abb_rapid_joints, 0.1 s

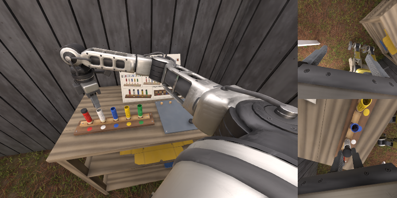R joints 87 26 -77 80 -94 101 -36, 512 -123 141, 0 0 -100, -100 3 0, 24. L joints -4 127 25 107 131 -95 29, 340 331 318, 0 0 -100, 0 -100 0, 110. Torso joints 409. Base. Head -44 38. Camera 102 -60 436, 57 -54 -62, -69 -72 0
T_ROB_R: MoveAbsJ [87.4,26.4,-77.2,79.9,-94.4,100.8,-35.6], vmax, fine, tool0;
T_ROB_R: g_MoveTo 24.2;
T_ROB_L: MoveAbsJ [-4.2,127.1,25.3,106.8,131.1,-95.0,28.6], vmax, fine, tool0;
T_ROB_L: g_MoveTo 110.0;
Set_torso [408.8];
Set_base [0.0,0.0,0.0];
Set_head [-43.9,38.3];

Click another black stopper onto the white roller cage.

T_ROB_R: MoveAbsJ [86.5,26.5,-77.6,80.1,-95.0,100.0,-35.7], vmax, fine, tool0;
T_ROB_R: g_MoveTo 0.4;
T_ROB_L: MoveAbsJ [-4.3,127.1,25.3,106.8,131.1,-95.0,28.6], vmax, fine, tool0;
Set_base [-0.1,0.0,0.0];
Set_head [-43.8,38.3];
